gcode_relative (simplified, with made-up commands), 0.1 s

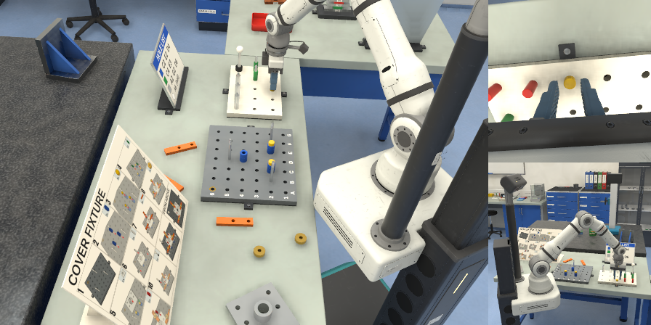R 633 69 898, 0 0 -100, -88 47 0, 29. Base. Camera -497 772 1816, 63 -34 -70, -44 -90 4

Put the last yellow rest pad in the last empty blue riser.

G4 P0
